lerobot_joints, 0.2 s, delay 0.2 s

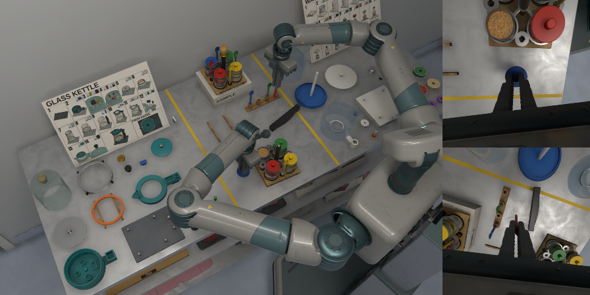R joints 99 34 -92 88 -82 93 -31, 664 -193 964, -1 0 -100, -100 7 1, 6. L joints 89 34 -95 117 -93 86 -15, 521 127 843, 0 0 -100, -99 13 0, 13. Torso joints 627. Base. Camera 12 711 2291, 38 -35 -86, -68 -73 0
{"right_j1.pos": 99.4, "right_j2.pos": 33.7, "right_j3.pos": -92.2, "right_j4.pos": 88.3, "right_j5.pos": -82.1, "right_j6.pos": 93.1, "right_j7.pos": -31.2, "right_grip.pos": 5, "left_j1.pos": 88.7, "left_j2.pos": 34.5, "left_j3.pos": -94.6, "left_j4.pos": 117.0, "left_j5.pos": -93.4, "left_j6.pos": 85.9, "left_j7.pos": -14.6, "left_grip.pos": 10, "t1.pos": 627.0, "forward.pos": 0.0, "left.pos": 0.0, "turn_left.pos": 0.0}

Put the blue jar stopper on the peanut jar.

{"right_j1.pos": 99.0, "right_j2.pos": 33.8, "right_j3.pos": -92.5, "right_j4.pos": 88.5, "right_j5.pos": -82.4, "right_j6.pos": 92.5, "right_j7.pos": -31.2, "right_grip.pos": 0, "left_j1.pos": 93.1, "left_j2.pos": 29.4, "left_j3.pos": -91.2, "left_j4.pos": 115.5, "left_j5.pos": -87.4, "left_j6.pos": 89.2, "left_j7.pos": 6.6, "left_grip.pos": 5, "t1.pos": 633.4, "forward.pos": 0.0, "left.pos": -0.2, "turn_left.pos": 0.0}
